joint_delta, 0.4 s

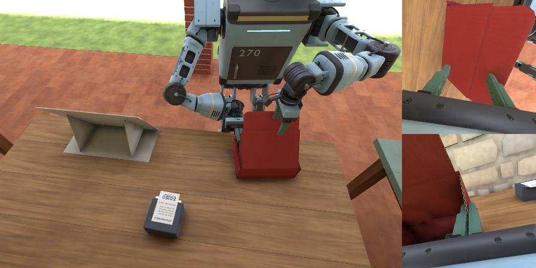R joints 65 30 -109 112 -54 -99 108, 449 -110 130, 99 -2 12, -1 -100 -4, 2. L joints 111 14 -90 90 95 -91 -15, 468 13 255, 0 -1 -100, -100 1 0, 70. Torso joints 482. Base. Camera 990 -275 867, -62 0 -79, 1 100 0

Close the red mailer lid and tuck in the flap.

R500502504502509501501498 L454513471551454543540500 B500500500
